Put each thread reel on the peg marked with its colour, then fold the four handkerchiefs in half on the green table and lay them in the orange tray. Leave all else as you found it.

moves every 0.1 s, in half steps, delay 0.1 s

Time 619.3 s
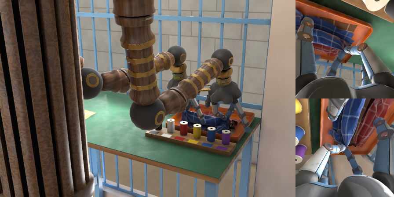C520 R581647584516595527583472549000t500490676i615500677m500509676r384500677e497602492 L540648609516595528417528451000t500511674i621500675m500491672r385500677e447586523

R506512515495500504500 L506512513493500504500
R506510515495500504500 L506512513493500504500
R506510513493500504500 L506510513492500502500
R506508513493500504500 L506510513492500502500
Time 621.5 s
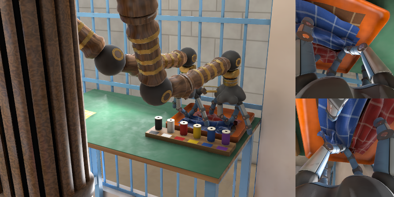C520 R587655594506599511585489552000t500489676i620500675m500508675r380500675e504592517 L546656618506599511415511448000t500511674i625500673m500492672r380500675e465572540

Rt500481503i524500484m500522504r479500486 Lt500518505i520500486m500479507
Rt500481505i518500486m500524506r485500489 Lt500516505m500479507r484500489
Rt500492502m500513503r491500493 Lr488500490
Ri503500497m500504501r494500496 Li505500496m500496501
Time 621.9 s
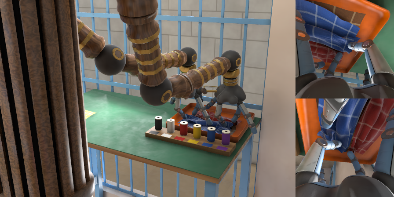C520 R587655594506599511585489552041t500470679i643500660m500530679r357500660e504592517 L546656618506599511415511448038t500529679i642500661m500471679r358500661e465572541

Ri505500496
Ri505500496
R498496501i503500497 L496496499
R498494501 L496494499
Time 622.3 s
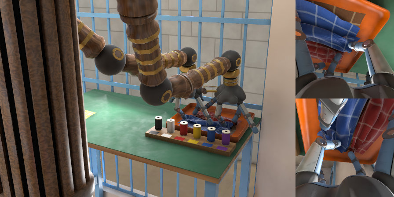C520 R587655594506599511585489552041t500470679i646500658m500530679r354500658e504592517 L546656618506599511415511448040t500530679i646500658m500470679r354500657e465572540

R498492499 L498494499
R498492499i503500497 L498492501e512488505
R498490501 L498490501
R498488501 L500488500
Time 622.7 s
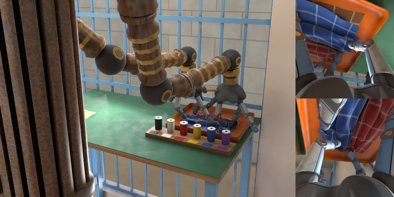C520 R587654594506599511585489552041t500470679i643500660m500530679r354500658e504592517 L546655618506599511415511448040t500530679i646500657m500470679r354500657e466571540

R498486501 L498486501
R498484501 L496482501
R498482501 L498484501
R498482501 L498484501
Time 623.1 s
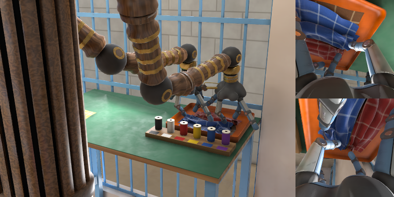C520 R587651594507599511585489552041t500470679i644500660m500530679r354500658e504592518 L546652619506599511415511448040t500530679i646500657m500470679r354500657e466571539

R498482501 L498482501
R499480498 L499480498
R499478498 L499478498
R499476498 L499476498
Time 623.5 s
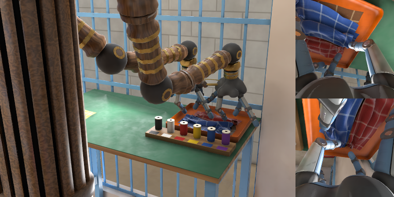C520 R588647594507599511585489552041t500470679i644500660m500530679r354500658e505591518 L547648619506599511415511448040t500530679i646500657m500470679r354500657e466571539

R499476498 L499476498
R501478498 L499476498
R499478498 L499478496
R499478498 L499480496
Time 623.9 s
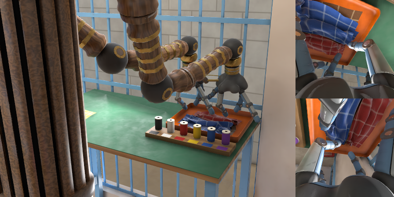C520 R588642594506599511585489552041t500470679i644500660m500530679r354500658e505591519 L547643618506599511415511448040t500530679i646500657m500470679r354500657e467570538

R499482498 L499484498
R498490499 L498490501
hold
hold
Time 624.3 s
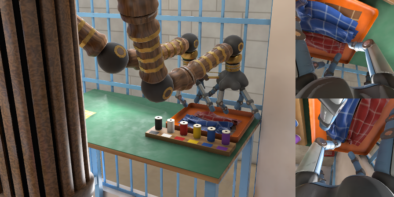C520 R588640594506599511585489552041t500470679i644500660m500530679r354500658e505591520 L547641618506599511415511448040t500530679i646500657m500470679r354500657e467569538

hold
R501500502498500501500t500502499i502500498m500497499 L500500500498500501500t500499500
R502502506t500505498i499500500m500492497r504500503 L504504505m500501500
R505506511499498502500t500502499i502500498m500497499r501500500 L505506511498500501500
R508508514t500505498i501500499m500492497r504500503 L508508514498498501500
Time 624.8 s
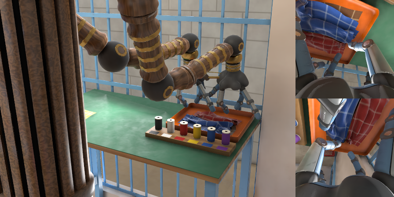C520 R589641595506599510585490552033t500473678i641500662m500526677r356500660e507589522 L548642619506599510415510448039t500529679i646500657m500471679r354500657e469568540

R508508514498498501500t500498501i506500495m500502501r497500498 L511508516498498501500t500499500m500501500
R506510513496498501500t500503499i503500497m500495498r501500501 L510510514498498501500
R508508514t500498502i505500495m500503502r498500498 L510508514498498501500t500496498i498500502m500505498r502500502
R508508514498500501500t500501500i503500497m500499500r499500499 L508508514498498501500t500499500i499500500m500501500r500500501
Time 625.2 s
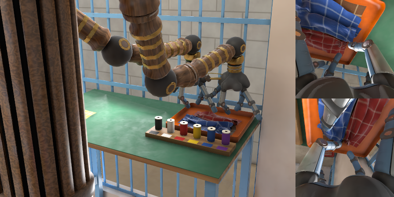C520 R591644598504600508584493554029t500475677i642500661m500523676r356500660e509586526 L551645623504600508416508446037t500528679i646500657m500472679r354500657e472563547

R508510512498498501500t500508497i502500499m500489495r503500503 L508508514496500501500
R508508514498498501500t500502501i505500495m500500502r499500499 L510508514498500501500i501500499
R508508514498498501500t500502499i503500497m500497499r501500501 L510508514498498501500i503500497
R506508513498498501500t500497503i504500497m500506504r497500497 L508508512498498501500i503500497
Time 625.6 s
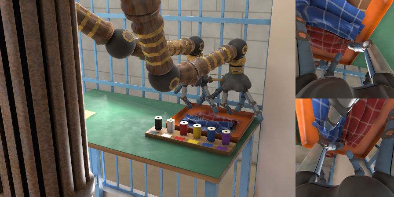C520 R594647602503600505583495555023t500478678i644500659m500520677r356500659e513583530 L554648626503600506417505445035t500527679i642500661m500473679r354500658e474558555

R505506509t500499501m500504502r498500498 L505506511498498501500i505500496
R502504506498500501500 L502502508i505500496
R501500504
L498498499
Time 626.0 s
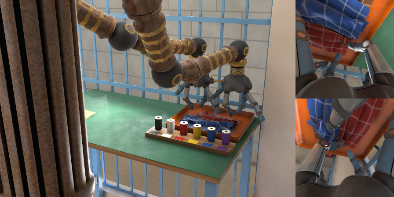C520 R595648604502600504583496556027t500477679i646500657m500523679r354500658e515581532 L556649629502600505417504444035t500527679i645500659m500473679r354500658e475554560

Li501500499
hold
hold
hold
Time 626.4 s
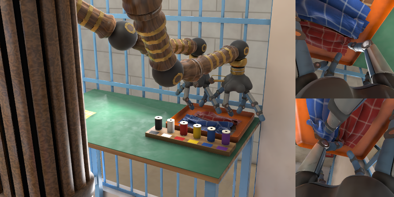C520 R595648604502600504583496556027t500477679i646500657m500524679r354500657e515581532 L556649628502600505417504444035t500527679i646500658m500473679r354500658e475554560

R496498499 L495496497500506500500t500498499i499500500m500502499
R496498499500502500500m500499500 L495498495500512500500t500495498i497500503m500507497r502500502
R496498499502504499500 L495498495500516500500t500498499i501500500m500502499r500500499
R496500499502504499500 L494498493502520499500t500496499i497500503m500506498r502500501
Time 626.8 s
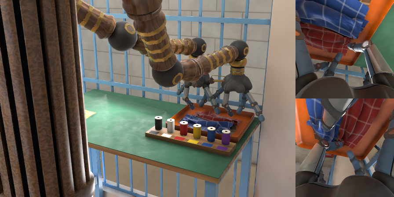C520 R595648604502600505584496554027t500477679i646500657m500523679r354500657e514581531 L556649628502600505413504451027t500524678i645500658m500477677r355500659e475555560

R495500497500504500500 L494498493502524499500t500501501i501500499m500498501r499500499
R496500499500504500500 L494500493501524502500t500497499i499500501m500504499r498500499
R496500499500504500500t500501500 L495500495501524502500t500501500i503500497m500498501r495500495
R496500499500504500500 L495498495502524499500t500497499i500500499m500504499r498500498
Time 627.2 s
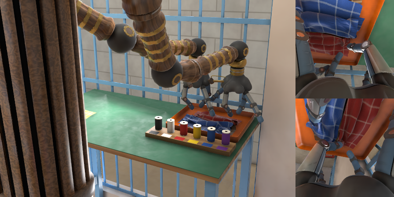C520 R595649604502600505586496551026t500477679i646500657m500523679r354500657e514581531 L555650627503600505404504471025t500523677i643500660m500478677r356500660e474556558

R496500499500506500500 L495498495502522499500t500502501i502500498m500498501r497500497e502498499
R496500499 L494498493502522501500t500498499i501500499m500503498r501500501
R496500499500504500500 L496498493502524501500t500503501i505500495m500496502r499500499
R496500499500504500500 L494500493500524500500t500499500i504500497m500501500r501500501
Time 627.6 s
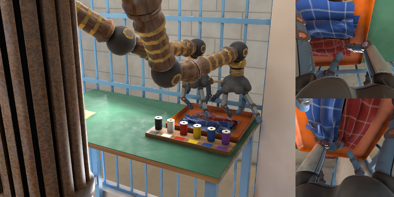C520 R594650603502600504587496548026t500478679i646500657m500523679r354500657e514582531 L555650626503600506401504487024t500522677i641500662m500479676r356500659e473558556

R496502499500504500500 L495502495500518500500t500495498i500500499m500506497r506500505
R498506499 L495506497502512499500t500492496i496500504m500512494r508500506
R498508499 L495508497500506500500t500503502i504500497m500496503r497500498
R498510499 L495510497
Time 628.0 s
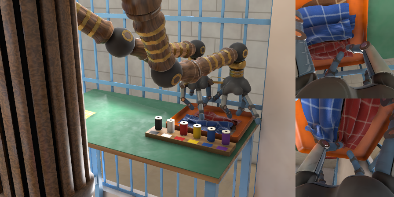C520 R594651604502600504588496547026t500478679i646500657m500523679r354500657e514582531 L555651625503600506400504497014t500518676i640500662m500485674r360500662e473559556

R498512499 L498510499
R498512499 L498512499m500496501
R498510499 L496512499
R498510499 L496514499r498500498
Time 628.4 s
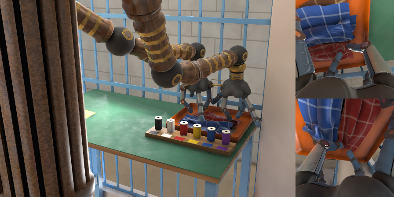C520 R594655604502600504588496547026t500478679i646500657m500523679r354500657e514582531 L555655625503600506400503497029t500524679i646500658m500476679r356500659e473558558

R498512499 L496512499
R496512499 L495512497
R496510499 L495512497
R498510499 L495512497
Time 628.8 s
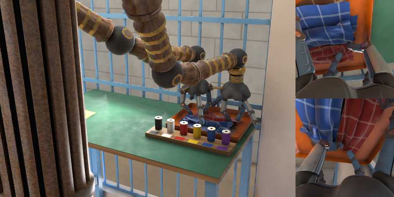C520 R594657604502600504588496547025t500478678i646500657m500523679r354500657e514582531 L555658625503600506400503497029t500524679i646500658m500476679r356500659e472558560

R499510498 L496508499
R498506499 L496506499
L496500499502500499500
hold
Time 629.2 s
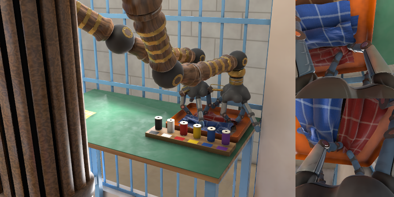C520 R594659604502600504588496547025t500478678i646500657m500523679r354500657e514582531 L555660626503600506400503497029t500524679i646500658m500476679r356500659e472558561

R498498499
Rt500502500m500498500 Lt500497500m500502500r498500498
Rt500504500m500495500 L496498499t500495500m500505500
Rt500504500 Lt500495500
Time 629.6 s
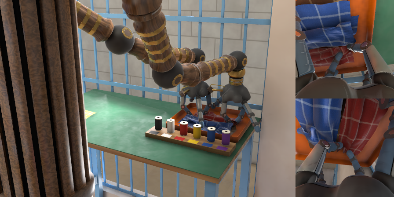C520 R594659603502600504588496547022t500480679i646500657m500521679r354500657e515582531 L555660625503600506400503497024t500521679i646500658m500477679r357500660e472558561

Rt500504500m500495500 Lt500495500m500505500
Rt500504500m500495500 Lt500495500m500505500
Rt500504500m500495500 Lt500495500m500505500
Rt500505500m500494500 Lt500494500m500506500
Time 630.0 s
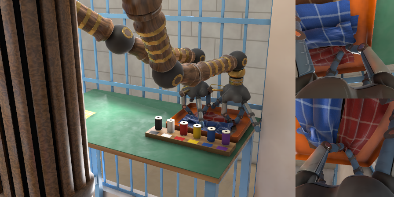C520 R594659603502600504588496547011t500485679i646500657m500515679r354500657e515582531 L555660626503600506400503497013t500515679i646500658m500483679r357500660e472558561

Rt500505500m500494500 Lt500494500m500506500
Rt500505500m500494499 Lt500494499m500506499
Rt500505500m500493499 Lt500494499m500507499
Rt500505500m500492501 Lt500494499m500507499
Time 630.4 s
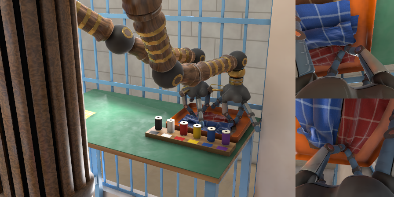C520 R594659603502600504588496547001t500490679i646500657m500510680r354500657e515582531 L555660626503600506400504497002t500509680i646500658m500488680r357500660e472558561

Rt500506500 Lt500493500m500507500
Rt500507500m500491498 Lt500492496m500510494
Rt500513492i497500503m500479490r503500503 Lt500481489i495500504m500526484r501500500
Rt500523485i493500506m500463478r506500505 Lt500471481i492500506m499539472r505500504
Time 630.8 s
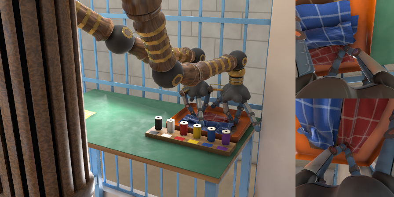C520 R594659603502600505588496547000t500491682i646500658m500509683r355500658e515582531 L555660625503600506400504497000t500508681i645500659m501489681r358500661e472557561

Rt500531477i493500506m500453466r508500506 Lt500469479i492500506m499542469r507500506
Rt500532478i492500506r508500506 Li492500506r506500504
Ri492500506r508500506 Li492500506m499542469r505500503
Ri492500506r508500505 Li492500505r504500503
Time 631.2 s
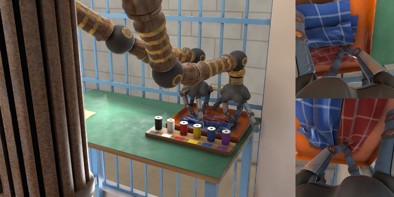C520 R594659604502600504588496547000t500489682i635500667m500507683r366500666e515582531 L555660625503600506400504497000t500508681i633500668m501489681r368500669e472557561

Ri492500505r508500505 Li492500505r508500505
R498500499i492500505r508500505 Li492500505r507500504
Ri492500505r508500505 L495498497i492500505r503500502
Ri492500504r508500504 Li491500505r503500502
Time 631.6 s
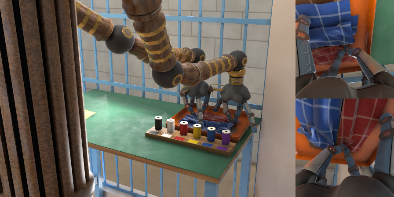C520 R594659604502600504588496547000t500489682i626500672m500507683r374500672e515582531 L555660625503600506400504497000t500508681i624500673m501489681r375500673e472557561

Ri494500503r508500504 Li492500504r503500502
Ri496500502r507500504 Lr501500500
R498498499i495500502r505500503 Li495500502
Re499492511 L494498500r501500500
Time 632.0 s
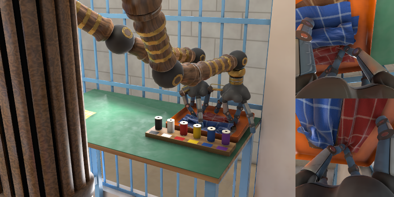C520 R594659604502600504588496547000t500489682i619500676m500507683r383500676e515582531 L555660625503600506400504497000t500508681i619500675m501489681r376500674e472557561

R498496499 L494494500r503500502
R496490499i498500501 L496490499r505500502
R496486499 L496484499r503500501
R498482499r501500500 L495480497
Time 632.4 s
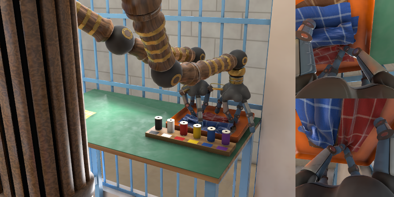C520 R594657604502600504588496547000t500489682i616500677m500507683r384500677e513582532 L555658626503600506400504497000t500508681i616500677m501489681r381500676e472558560

R498480499 L497478497r503500501
R498480501 L497478497r504500502
R498480501 L496480499
R498480499 L496480499
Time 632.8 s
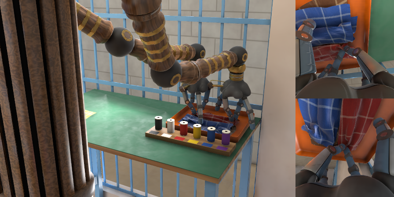C520 R594653604502600504588496547000t500489682i615500677m500507683r385500677e513581532 L555654625503600506400504497000t500508681i616500677m501489681r384500677e472559557

R496480499 L498478499
R498480499 L496478499
R498482499 L496480499
R498482499 L498480499
